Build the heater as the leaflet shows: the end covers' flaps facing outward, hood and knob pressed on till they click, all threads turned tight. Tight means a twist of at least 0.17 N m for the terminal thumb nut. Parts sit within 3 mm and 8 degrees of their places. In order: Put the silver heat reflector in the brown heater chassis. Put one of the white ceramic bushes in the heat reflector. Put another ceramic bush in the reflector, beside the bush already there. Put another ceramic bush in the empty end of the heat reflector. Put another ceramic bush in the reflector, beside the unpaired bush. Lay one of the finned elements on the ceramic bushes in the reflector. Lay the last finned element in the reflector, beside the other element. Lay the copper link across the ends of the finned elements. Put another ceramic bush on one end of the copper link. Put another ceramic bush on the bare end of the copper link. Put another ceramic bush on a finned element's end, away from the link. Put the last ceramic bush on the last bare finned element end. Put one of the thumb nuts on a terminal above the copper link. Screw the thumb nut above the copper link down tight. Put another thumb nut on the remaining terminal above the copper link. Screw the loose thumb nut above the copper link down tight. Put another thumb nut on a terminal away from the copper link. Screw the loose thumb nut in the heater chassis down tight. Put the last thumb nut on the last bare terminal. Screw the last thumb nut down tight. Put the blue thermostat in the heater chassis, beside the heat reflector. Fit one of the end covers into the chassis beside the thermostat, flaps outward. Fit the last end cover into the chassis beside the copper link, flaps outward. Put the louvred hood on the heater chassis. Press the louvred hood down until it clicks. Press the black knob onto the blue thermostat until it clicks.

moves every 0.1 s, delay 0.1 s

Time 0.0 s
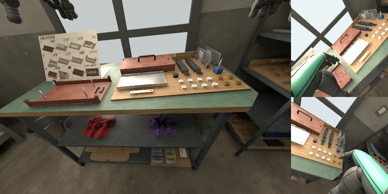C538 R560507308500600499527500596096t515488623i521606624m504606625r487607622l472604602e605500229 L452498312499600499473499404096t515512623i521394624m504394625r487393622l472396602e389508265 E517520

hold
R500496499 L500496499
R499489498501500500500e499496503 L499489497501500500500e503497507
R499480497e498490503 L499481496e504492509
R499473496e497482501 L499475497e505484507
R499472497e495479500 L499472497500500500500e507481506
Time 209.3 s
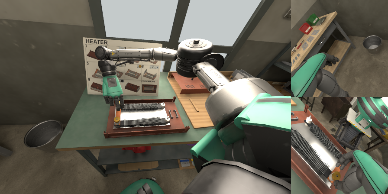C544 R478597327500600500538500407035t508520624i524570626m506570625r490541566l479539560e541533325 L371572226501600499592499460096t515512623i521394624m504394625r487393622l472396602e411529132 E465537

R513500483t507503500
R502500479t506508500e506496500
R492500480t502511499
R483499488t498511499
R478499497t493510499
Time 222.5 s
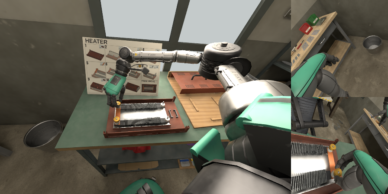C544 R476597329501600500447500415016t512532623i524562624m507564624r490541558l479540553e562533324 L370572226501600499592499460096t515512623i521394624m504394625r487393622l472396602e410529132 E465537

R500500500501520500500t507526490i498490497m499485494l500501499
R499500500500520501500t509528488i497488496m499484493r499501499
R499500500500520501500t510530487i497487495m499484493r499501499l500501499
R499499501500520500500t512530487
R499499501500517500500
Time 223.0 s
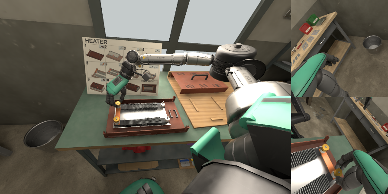C544 R476598329500600500421500439013t508533623i524560624m506564624r490542556l478542551e571533321 L370572226501600499592499460096t515512623i521394624m504394625r487393622l472396602e410529132 E465537

R498499502500512500500
R498499502501509500500t515529487m500483493
R499499502501508501500
R499499502501507501500t517530486
R498499502500507500500
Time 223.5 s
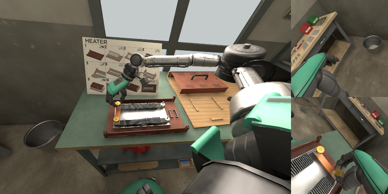C544 R476598329500600500410500457012t508534623i525560624m506563625r490543556l478542551e575532320 L370572226501600499592499460096t515512623i521394624m504394625r487393622l472396602e410529132 E465537

R498500502500507500500
R500500500500499500500
Rt517530486i496487495m499484492
hold
hold
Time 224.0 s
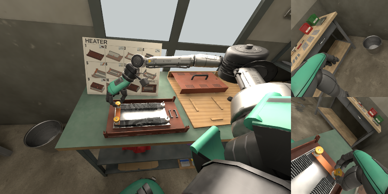C544 R477598328500600500409500460013t510534623i525560624m505563625r490543556l478542551e576532319 L371572226501600499592499460096t515512623i521394624m504394625r487393622l472396602e410529132 E465537

hold
R499499501t514526489i497488496m501486494
Rt506511497i499495499m501494498
R499498501t499500500i500501500m499500500
Rt499499500m499501500
Rt500499500i500502500m499501500
Rt501499500i500502500m500502500
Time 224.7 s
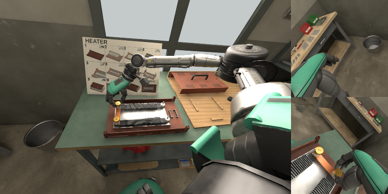C544 R477597328500600500408500460017t510531624i525562625m504565625r490543556l478542551e576532319 L371572226501600499592499460096t515512623i521394624m504394625r487393622l472396602e410529132 E465537

Rt501496500i500504500m500504500
R500499500t503492500i499507500m501505500r500499502l500499501
Rt504493500i499508500m502503500r500498506l501498505
R500498499t503497500i499504500m502501500r500499504l500498504
R500487500i499500500r500499507l501498506
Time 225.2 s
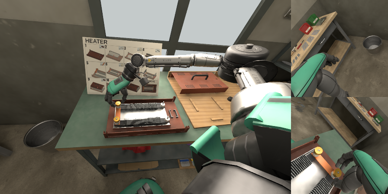C544 R476597329500600500408500460030t513524624i524569625m505569625r490541558l478541552e576532319 L371572226501600499592499460096t515512623i521394624m504394625r487393622l472396602e410529132 E465537

R500474500t501501501i500498501
R500467500r500499505l501500504
R501469500r500500502
R501481500
R500493500r500500501
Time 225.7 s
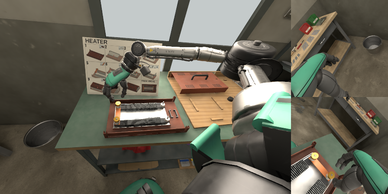C544 R476585329500600500408500460030t514524624i524569626m506569625r490540565l479539559e578529318 L371572226501600499592499460096t515512623i521394624m504394625r487393622l472396602e410529132 E465537

hold
hold
hold
B498497500
B495491500
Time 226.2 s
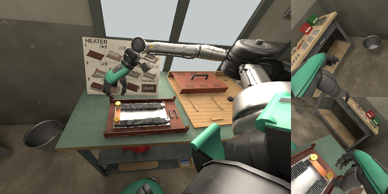C544 R476583329500600500408500460030t515524625i524569626m506569625r490540566l479539559e578528318 L371572226501600499592499460096t515512623i521394624m504394625r487393622l472396602e410529132 E465537

B491484500
B487478500
B483472500
B481466500
B478462500
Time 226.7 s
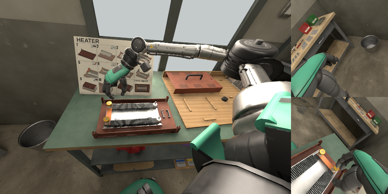C544 R476583329501600500408500460030t515524625i524569626m506569625r490540566l479539559e576528318 L371572226501600499592498460096t515512623i521394624m504394625r487393622l472396602e409529132 E465537

B476459500
B474456500
R501499499 B473453500
B472452500
B473452500
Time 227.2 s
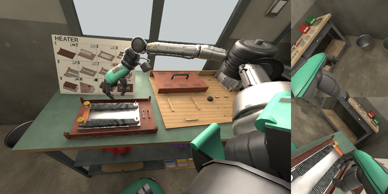C544 R476583329501600500408500460030t515524625i524569626m506569625r490540566l479539559e575528318 L371572226501600499592499460096t515512623i521394624m504394625r487393622l472396602e408529132 E465537

B473453500
B474455500
B476458500
B478462500
B480466500
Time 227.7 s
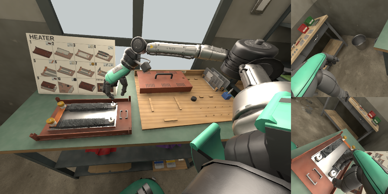C544 R476583329500600500408500460030t515524625i524569626m506569625r490540566l479539559e575528318 L370571226501600499592499460096t515512623i521394624m504394625r487393622l472396602e408529132 E465537

B483471500
B487477500
B491484500
B495491500
hold
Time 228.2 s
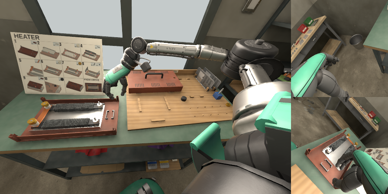C544 R476583329500600500408500460030t515524625i524569626m506569625r490540566l479539559e576528318 L370571226501600499592499460096t515512623i521394624m504394625r487393622l472396602e409529132 E465537

hold
hold
hold
hold
R523494494500497500500
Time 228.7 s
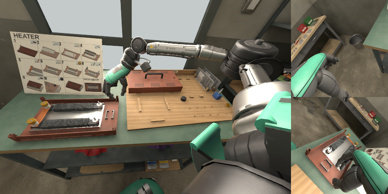C544 R476583329500600500408500460030t515524625i524569626m506569625r490540566l479539559e577528318 L371572226501600499592499460096t515512623i521394624m504394625r487393622l472396602e410529132 E465537

R546489488500493500500
R562490485500488500500
R568496484500482500500
R571500485499475500500
R571500487499469499500
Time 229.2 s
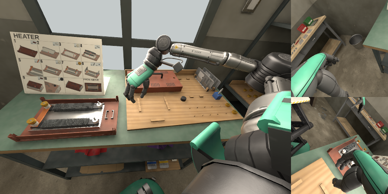C544 R503580322499600501418500442030t515524625i524569626m506569625r490540566l479539559e595532308 L370572226501600499592499460096t515512623i521394624m504394625r487393622l472396602e410529132 E465537

R570500489499463499500
R571500491499459499500
R572500495499455498500
R568499498500454498500
R547499500499466499500
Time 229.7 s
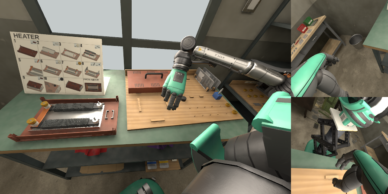C544 R540580318499600500476500403030t515524625i524569626m506569625r490540566l479539559e608536294 L370572226501600499592499460096t515512623i521394624m504394625r487393622l472396602e410529132 E465537

R525499501499481498500
R514500502499490498500
R512500501500492499500
R513500501500492499500e502492497 Le500500501
R512500501500491499500e502485497 Le500501500
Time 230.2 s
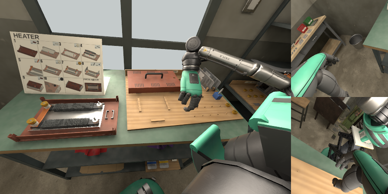C544 R552580319499600500506500400030t515524625i524569626m506569625r490540566l479539559e610537291 L371572226501600499592499460096t515512623i521394624m504394625r487393622l472396602e410529132 E465537

R512500501500491499500e500482497
R511499501500491500500e500483497
R511500501500491500500e501485496
R511500501500492500500e501488496
R512500501500492500500e501489496
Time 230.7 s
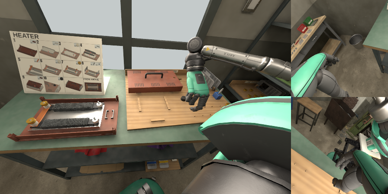C544 R558580319500600499522500402030t515524625i524569626m506569625r490540566l479539559e611528289 L371571226501600499592499460096t515512623i521394624m504394625r487393622l472396602e410529132 E465537

R514499501500491499500e501488495
R529500505500479499500e501477490
R548500510500464500500e501460480
R561499515500456500500e497446472
R566499518500453500500e490440467
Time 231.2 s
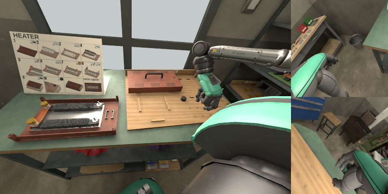C544 R574580322499600499558500419030t515524625i524569626m506569625r490540566l479539559e611517284 L371572226501600499592499460096t515512623i521394624m504394625r487393622l472396602e410529132 E465537

R567500522500454499500e489450467
R567501525501456499500e495470467
R567504528501461499500e503490471
R566507529501465500500e505499478
R564513530501471500500e505503489
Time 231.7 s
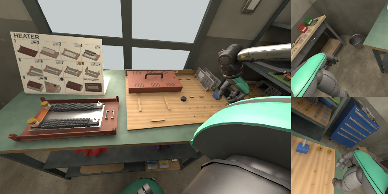C544 R609582335500600498598500482030t515524625i524569626m506569625r490540566l479539559e609498268 L371572226501600499592499460096t515512623i521394624m504394625r487393622l472396602e410529132 E465537

R562519530501476499500e505509500
R552529526501483499500e503511512
R539539520501489499500
R523533512
R510518505
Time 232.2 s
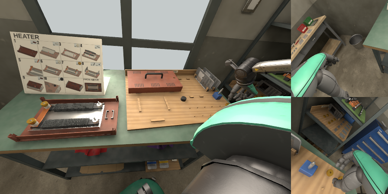C544 R634594347500600497599501515030t515524625i524569626m506569625r490540566l479539559e611502270 L371572226501600499592499460096t515512623i521394624m504394625r487393622l472396602e410529132 E465537

R502504500502500500500
hold
hold
hold
hold
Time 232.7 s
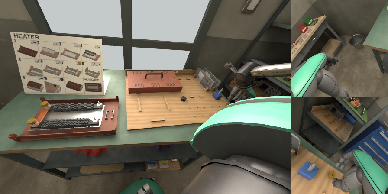C544 R636598349500600499599500516030t515524625i524569626m506569625r490540566l479539559e611504272 L371572226501600499592499460096t515512623i521394624m504394625r487393622l472396602e410529132 E465537

R500501500
R500501501
hold
hold
R500501500
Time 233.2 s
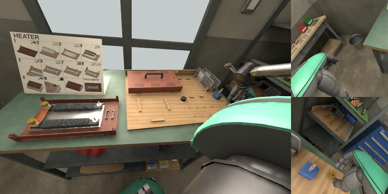C544 R636598349500600499599500516030t515524625i524569626m506569625r490540566l479539559e611504272 L371572226501600499592499460096t515512623i521394624m504394625r487393622l472396602e410529132 E465537

R499507498
R499513497
R499517498
R500517499t500503500i500496500m500498500
R500513500t500506500i500494500m500496500
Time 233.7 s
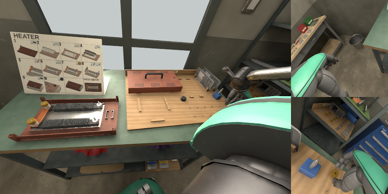C544 R636603348500600499599500516030t515524625i524569626m506569625r490540566l479539559e611506274 L371572226501600499592499460096t515512623i521394624m504394625r487393622l472396602e410529132 E465537

R500507500i500494500m500496500
R500503500t500505500i500494500m500496500
R500502500t500502500i500498500m500496501
Rt500500499m500496500
Ri499499499m500495500
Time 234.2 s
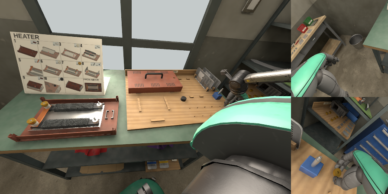C544 R636607348500600499599500516019t515529625i524563626m506564626r490540566l479539559e611507276 L371572226501600499592499460096t515512623i521394624m504394625r487393622l472396602e410529132 E465537

Rt501506499i499494499m500498499r500500499
Rt501512497i499492498m500497498r500500497l500500498
R500499500t501514497
R500494500t501514497i499492498m500496498r500500497l501500497
R500486500r500500497
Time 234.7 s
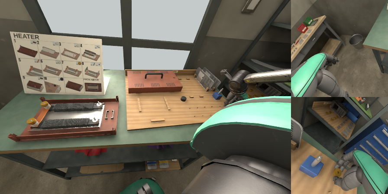C544 R636607348500600499599500516017t514530624i525562626m506563625r490540564l479540558e611507276 L371572226501600499592499460096t515512623i521394624m504394625r487393622l472396602e410529132 E465537

R500468500i498492497m500495498l501501498
R500456500t502513496i498491497r500500497l500500498e499485480
R500467499t503514496l500500498e499490486
R500487499t503515495m500494498r500501497l500500498
Rr500501497l500501498
